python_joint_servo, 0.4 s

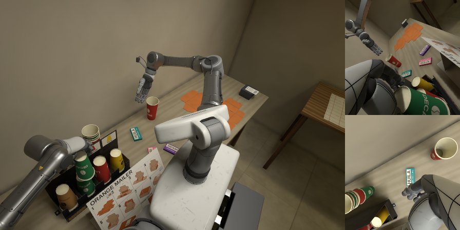R joints 70 91 -89 76 -45 72 -117, 570 -448 392, -11 88 -46, 25 -42 -87, 104, tips 9 -10 133, 25 112 135, 6 113 135, -12 113 131. L joints 63 50 -55 127 84 -60 -16, 528 16 373, 17 -8 -98, 14 99 -5, 49, tips 13 -17 134, 26 -82 135, 7 -83 135, -11 -45 62. Torso joints 883. Base. Camera 17 325 1164, 28 -67 -69, -87 -48 12
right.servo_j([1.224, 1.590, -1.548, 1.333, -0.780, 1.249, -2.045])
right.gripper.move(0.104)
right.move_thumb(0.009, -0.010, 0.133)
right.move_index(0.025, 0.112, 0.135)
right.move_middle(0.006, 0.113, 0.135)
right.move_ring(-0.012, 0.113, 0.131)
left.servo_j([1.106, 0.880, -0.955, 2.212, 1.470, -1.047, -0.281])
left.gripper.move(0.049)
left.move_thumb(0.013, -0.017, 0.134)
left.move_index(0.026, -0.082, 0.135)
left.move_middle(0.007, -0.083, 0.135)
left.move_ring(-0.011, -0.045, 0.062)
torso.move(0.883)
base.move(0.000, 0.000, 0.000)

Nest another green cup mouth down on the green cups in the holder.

right.servo_j([1.281, 1.603, -1.559, 1.216, -1.184, 1.174, -2.159])
right.move_thumb(0.008, -0.010, 0.133)
left.servo_j([1.018, 0.820, -1.028, 2.118, 1.370, -0.990, -0.368])
left.gripper.move(0.034)
left.move_thumb(0.012, -0.024, 0.134)
left.move_index(0.026, -0.078, 0.134)
left.move_middle(0.007, -0.081, 0.134)
left.move_ring(-0.011, -0.045, 0.063)
